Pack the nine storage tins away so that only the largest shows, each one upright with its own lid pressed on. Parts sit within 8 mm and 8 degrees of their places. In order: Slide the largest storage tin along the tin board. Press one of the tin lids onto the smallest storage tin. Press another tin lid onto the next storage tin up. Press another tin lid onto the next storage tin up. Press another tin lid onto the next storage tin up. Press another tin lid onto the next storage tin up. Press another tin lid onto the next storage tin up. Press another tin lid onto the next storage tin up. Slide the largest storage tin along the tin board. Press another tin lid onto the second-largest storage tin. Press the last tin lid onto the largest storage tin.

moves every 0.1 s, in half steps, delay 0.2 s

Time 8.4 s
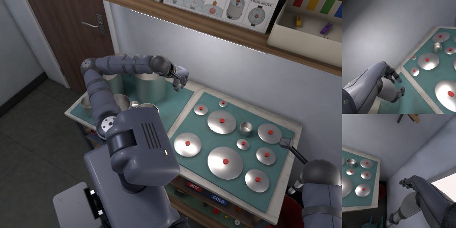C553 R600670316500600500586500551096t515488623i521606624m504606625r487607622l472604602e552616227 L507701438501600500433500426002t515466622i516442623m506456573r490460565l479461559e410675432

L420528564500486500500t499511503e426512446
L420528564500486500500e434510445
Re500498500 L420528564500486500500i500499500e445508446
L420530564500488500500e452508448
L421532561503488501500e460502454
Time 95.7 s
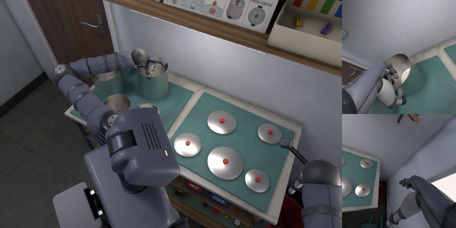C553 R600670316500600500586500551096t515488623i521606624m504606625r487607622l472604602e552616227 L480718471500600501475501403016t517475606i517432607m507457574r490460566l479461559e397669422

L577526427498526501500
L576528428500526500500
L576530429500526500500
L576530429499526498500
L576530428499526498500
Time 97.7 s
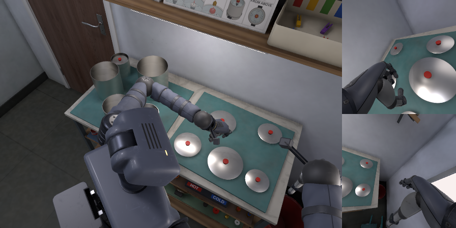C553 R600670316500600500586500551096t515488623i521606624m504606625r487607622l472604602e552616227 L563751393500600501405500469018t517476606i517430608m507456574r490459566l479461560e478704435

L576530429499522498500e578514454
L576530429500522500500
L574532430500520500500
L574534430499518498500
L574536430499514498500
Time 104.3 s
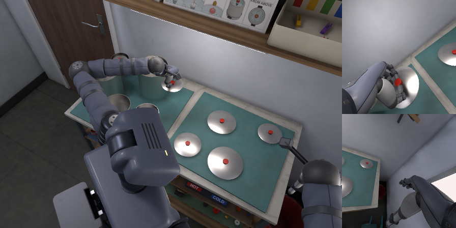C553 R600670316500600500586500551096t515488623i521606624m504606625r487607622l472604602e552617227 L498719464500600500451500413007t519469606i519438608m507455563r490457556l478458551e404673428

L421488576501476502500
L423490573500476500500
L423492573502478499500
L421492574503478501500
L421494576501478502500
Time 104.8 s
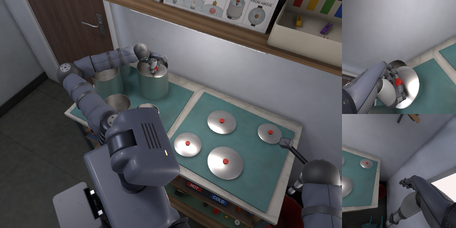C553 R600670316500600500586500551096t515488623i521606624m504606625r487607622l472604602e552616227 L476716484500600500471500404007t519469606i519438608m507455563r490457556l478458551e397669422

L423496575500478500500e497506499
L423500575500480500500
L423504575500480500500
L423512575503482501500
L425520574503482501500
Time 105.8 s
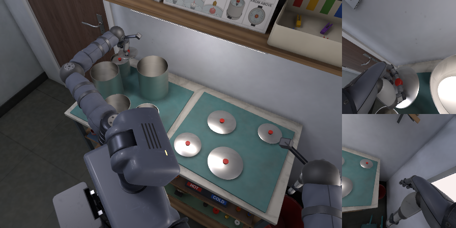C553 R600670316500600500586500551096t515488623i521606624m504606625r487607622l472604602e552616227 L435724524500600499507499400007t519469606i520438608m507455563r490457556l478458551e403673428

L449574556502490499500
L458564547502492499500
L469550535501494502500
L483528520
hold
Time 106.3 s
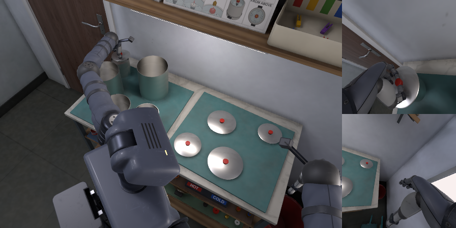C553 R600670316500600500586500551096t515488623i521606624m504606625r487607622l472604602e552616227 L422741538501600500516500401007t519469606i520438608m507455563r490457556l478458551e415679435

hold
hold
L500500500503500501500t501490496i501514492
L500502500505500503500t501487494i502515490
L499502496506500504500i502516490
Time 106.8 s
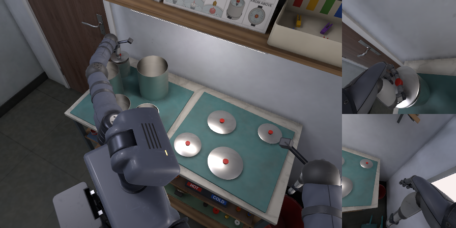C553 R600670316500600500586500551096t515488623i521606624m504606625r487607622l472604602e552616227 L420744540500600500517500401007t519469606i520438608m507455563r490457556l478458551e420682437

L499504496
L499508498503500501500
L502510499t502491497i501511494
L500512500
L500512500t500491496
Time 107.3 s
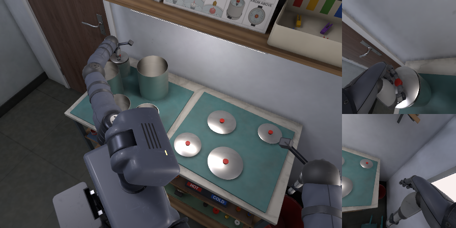C553 R600670316500600500586500551096t515488623i521606624m504606625r487607622l472604602e552616227 L420745540497600504517504402007t519469606i518439607m507455563r490457556l478458551e418681436

L500510500
L499510498t500490495
L499512498t500489495i502513493
L500516500t500488495i503514492
L500520500t500488495i503516491
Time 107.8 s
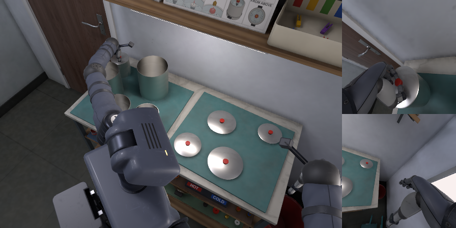C553 R600670316500600500586500551096t515488623i521606624m504606625r487607622l472604602e552616227 L420748540498600504517504402007t520468605i518438607m507455563r490457556l478458551e419682437

L500524500i503515492
L503528501i501516492
L505532503t498487495i498515493
L501538502
L499542503
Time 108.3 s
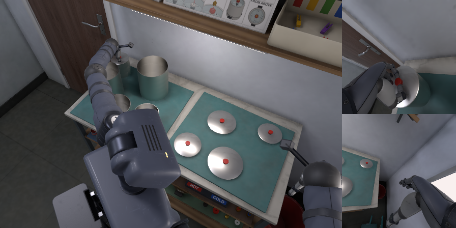C553 R601670315500600500586500551096t515488623i521606624m504606625r487607622l472604602e552616227 L420748540498600505517505402006t518468604i519438607m507455563r490457556l478458551e420683437

L498544501
L497510509498500501500
hold
hold
L499514503500500500500
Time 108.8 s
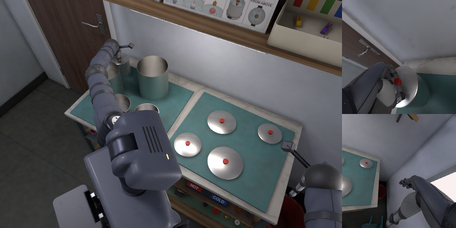C553 R601671314500600500586500551096t515488623i521606624m504606625r487607622l472604602e552616227 L420748540498600505517505402006t517467605i518437607m507455563r490457556l478458551e420683437

hold
hold
L496508506
L497502505
L497494505
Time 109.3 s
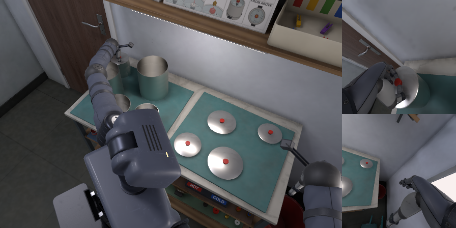C553 R601670315500600500586500551096t515488623i521606624m504606625r487607622l472604602e552616227 L420748540499600505518505402007t518468605i518438607m507455563r490457556l478458551e420683437

L497486503
L498476501
L499468498
L501474496
L503486497
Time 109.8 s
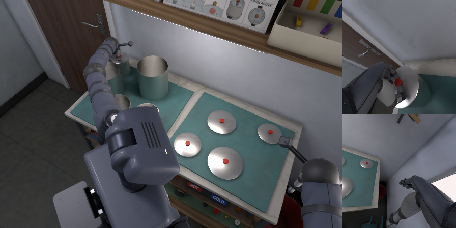C553 R600670316500600500586500551096t515488623i521606624m504606625r487607622l472604602e552616227 L420746541499600505517505402007t518468606i518438608m507455563r490457556l478458551e418681436

R501502497 L502492499
hold
hold
hold
hold
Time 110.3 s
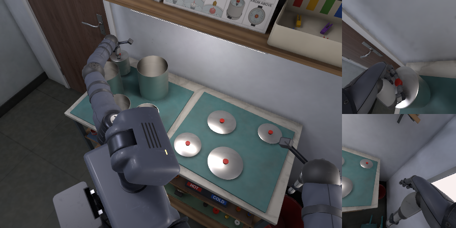C553 R600670316500600500586500551096t515488623i521606624m504606625r487607622l472604602e552616227 L420743541499600505517505402007t518468606i518438608m507455563r490457556l478458551e418681436

hold
L499496498
hold
R499500498
hold
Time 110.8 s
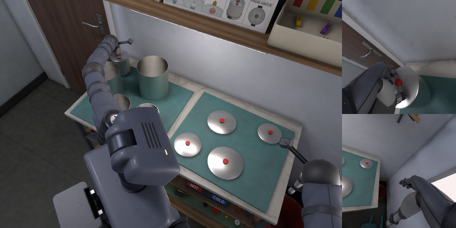C553 R600670316500600500586500551096t515488623i521606624m504606625r487607622l472604602e552616227 L420743541499600505517505402007t518468606i518438608m507455563r490457556l478458551e418681436

hold
hold
hold
L507476496500504500500
L515454493500510500500
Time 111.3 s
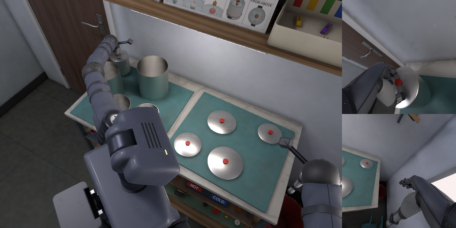C553 R600670316500600500586500551096t515488623i521606624m504606625r487607622l472604602e552616227 L420743541499600505517505402007t518468606i518438608m507455563r490457556l478458551e418681436

L522430491500514500500
L529414486500518500500
L532402481500520500500
L533398477500522500500
L532398469500526500500
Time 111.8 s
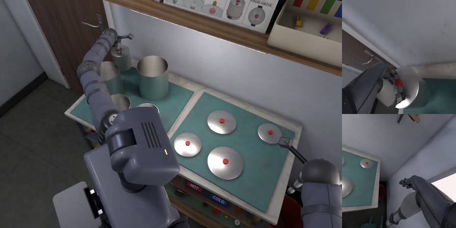C553 R600670316500600500586500551096t515488623i521606624m504606625r487607622l472604602e552616227 L425728539499600505506505400007t518468606i518438608m507455563r490457556l478458551e412676433

L531400459499528498500
L527406447499530498500
L524412436500532500500
L521424422500534500500
L522436411499534498500e452498461
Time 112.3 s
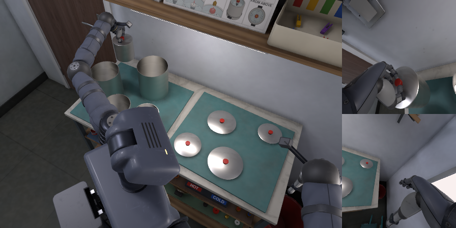C553 R600670316500600500586500551096t515488623i521606624m504606625r487607622l472604602e552616227 L433703529500600505481505402007t518468606i518438608m507455563r490457556l478458551e403672427

L524448404499534498500e450498455
L527460399497534499500e454498456
L534474397497534499500
L539484397497536499500
L543492398497536499500
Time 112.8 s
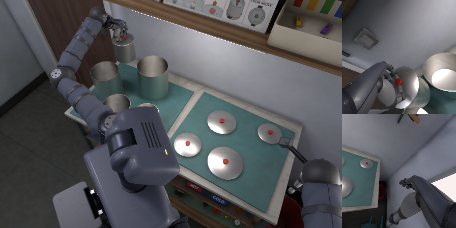C553 R600670316500600500586500551096t515488623i521606624m504606625r487607622l472604602e552616227 L439689505501600505452505413007t518468606i518438608m507455563r490457556l478458551e390671415

L545498397497534499500
L547504399497534499500
L548510401497534499500
L549516403497534499500e481518473
L549522403497532499500e487518479
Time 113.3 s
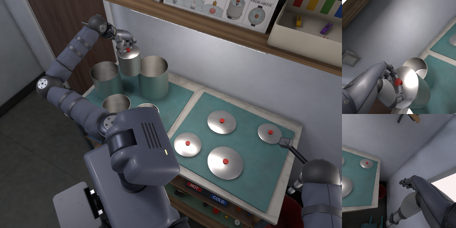C553 R600670316500600500586500551096t515488623i521606624m504606625r487607622l472604602e552616227 L451689478503600505426505433007t518468606i518438608m507455563r490457556l478458551e382673405

L547526405497530499500e487518479
L548532407497528499500
L544538408497528499500
L540544409497526499500
L531548412497522499500t501486492i503515491
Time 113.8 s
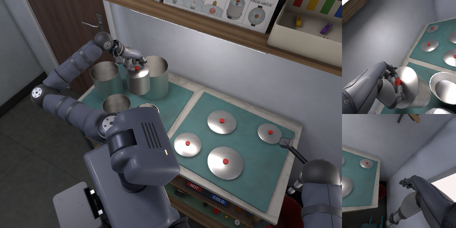C553 R600670316500600500586500551096t515488623i521606624m504606625r487607622l472604602e552616227 L463696453504600504411505456007t518468606i518438608m507455563r490457556l478458551e378677398

L523548419497518499500
L511540436497514499500e489514472
L502530453499510498500e491516473
L498516475500506500500
hold
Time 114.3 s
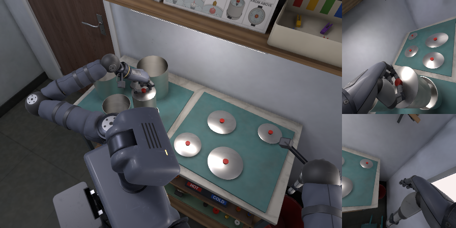C553 R600670316500600500586500551096t515488623i521606624m504606625r487607622l472604602e552616227 L469709432505600502404505472007t518468606i518438608m507455563r490457556l478458551e375680390

hold
hold
hold
hold
hold
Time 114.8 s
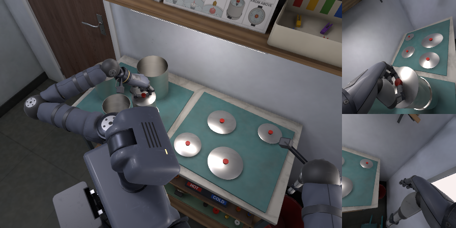C553 R600671316500600500586500551096t515488623i521606624m504606625r487607622l472604602e552616227 L469710430505600502404505474007t518468606i518438608m507455563r490457556l478458551e374680389

hold
L503498501
L503500503501500497500
L503500503
L501500502503500497500
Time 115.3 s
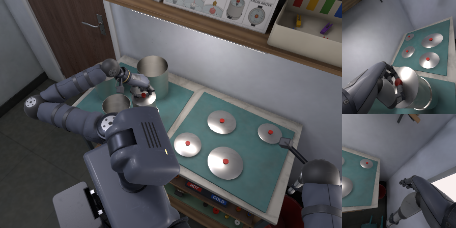C553 R600670316500600500586500551096t515488623i521606624m504606625r487607622l472604602e552616227 L470711431505600502404505474007t518468606i518438608m507455563r490457556l478458551e375680390

L500504500
L500512500
L500522500
L499532498
L499544498
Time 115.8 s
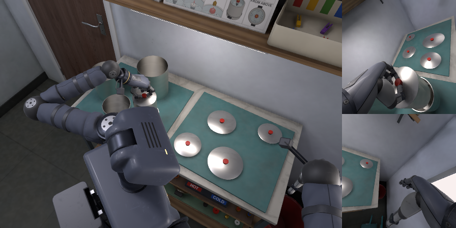C553 R600670316500600500586500551096t515488623i521606624m504606625r487607622l472604602e552616227 L470713431507600504404507474007t518468606i518438608m507455563r490457556l478458551e374681388

L499554498e498504492
L499558498e501510496
L499558498
L500556500
L499556498
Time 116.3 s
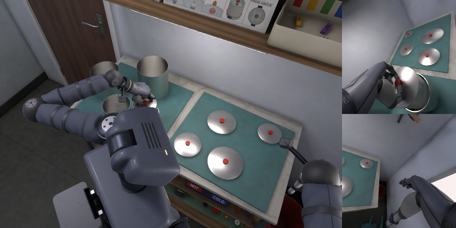C553 R600670316500600500586500551096t515488623i521606624m504606625r487607622l472604602e552616227 L470728431507600503404507474007t518468606i518438608m507455563r490457556l478458551e374682387

L499554498
L499550498e504508507
L501540497e502508506
L501528497e504504507
L499516498e503504503
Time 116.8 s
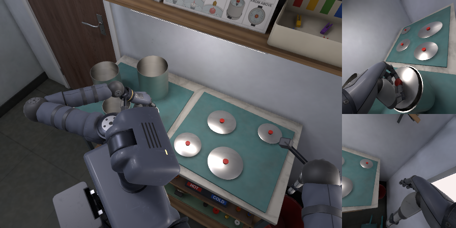C553 R600671316500600500586500551096t515488623i521606624m504606625r487607622l472604602e552616227 L470743431507600503404507474007t518468606i518438608m507455563r490457556l478458551e374683388

L499510498t500490496i502512494
L500504500t500496498i501504498
Lt500501500i500499500
L500502500t500502500i500498500
Lt500504501i500497499
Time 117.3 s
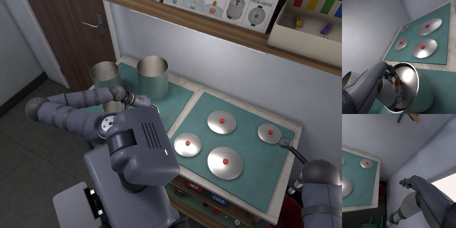C553 R600670316500600500586500551096t515488623i521606624m504606625r487607622l472604602e552616227 L470747431507600504404507474007t518468606i518437609m507455563r490457556l478458551e374683389

Lt500505501i500496500
Lt499507501i499494500m500501505r500502504l500502504
Lt499507501i499496500m500500506l500501503
L497500499t499507501i499498499m500500506r500502507l501502506
L497492499499500503500i500500499m499500506r500501505l500500503
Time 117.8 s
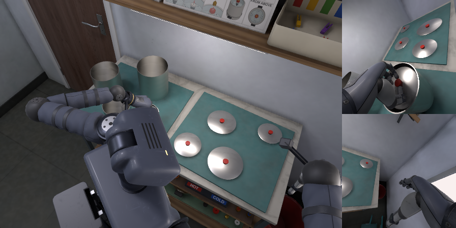C553 R600671316500600500586500551096t515488623i521606624m504606625r487607622l472604602e552616227 L470747431507600504404507474016t517474606i517431608m507456567r490459559l478460553e375683389

L500480500r500500504l500500503
L502464499497500503500t500499500m500501504r500500502l500500502
L501452502497500505500t500499500i500498500r500500502
L505450515496498508500r500500502e506498519
L512456530496494506500l500500501e515500535
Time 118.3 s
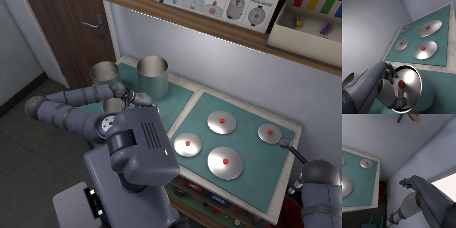C553 R600670316500600500586500551096t515488623i521606624m504606625r487607622l472604602e552616227 L470740431504600502404504474019t517478607i517430607m506456574r490459564l478460558e375681390

L513464536497494503500r500500501e518496538
L511474534499494503500e517496532
L507484521
Ll501501501
hold
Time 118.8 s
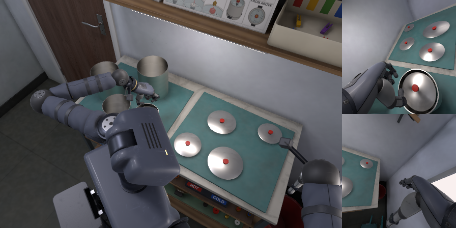C553 R600670316500600500586500551096t515488623i521606624m504606625r487607622l472604602e552617227 L472731439500600500405500469020t517478607i517429608m507457574r490460566l478460559e378681397

hold
B500500499
B500500492
B500500479
R501500497 L502500499 B500500463
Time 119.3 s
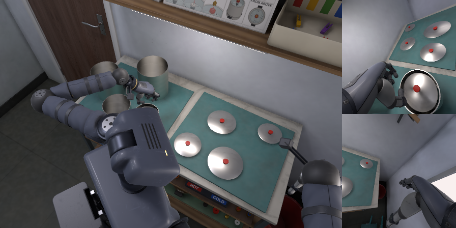C553 R600670315500600500586500551096t515488623i521606624m504606625r487607622l472604602e551616226 L473731439500600500405500470020t517478607i517429608m507457574r490460566l479461560e378681398

R501500496 B500500450
L503498497 B500500440
R501500496 B500500432
L502500499 B500500428
B500500427
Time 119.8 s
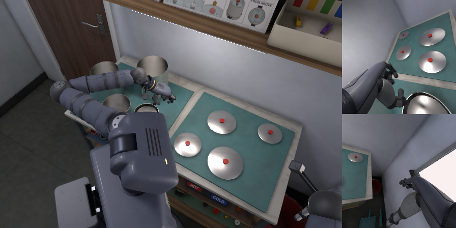C553 R600670289500600500594500533096t515488623i521606624m504606625r487607622l472604602e535617211 L499731435500600500401500489020t517478607i517429608m507457574r490460566l479461560e398681413

B500500429
B500500434
B500500443
L498500501 B500500455
R499500503 B500500468
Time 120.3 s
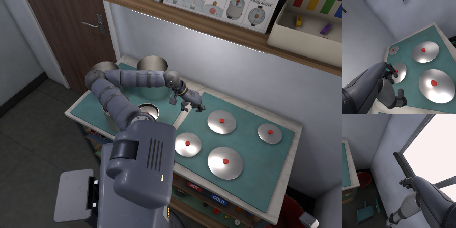C553 R592670255500600500600500509096t515488623i521606624m504606625r487607622l472604602e509617197 L531731422500600500401500514020t517478607i517429608m507457574r490460566l479461560e428680427

R501500504 B500500483
L499500503
R501500504 L497500503
hold
hold
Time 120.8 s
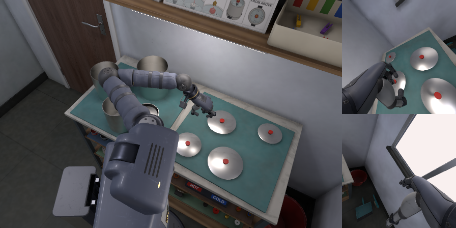C553 R589670248500600500600500502096t515488623i521606624m504606625r487607622l472604602e503617194 L538731418500600500402500520020t517478607i517429608m507457574r490460566l479461560e436680429

hold
L525508500
L551518503500498500500
L574528502500496500500
L587532504500494500500
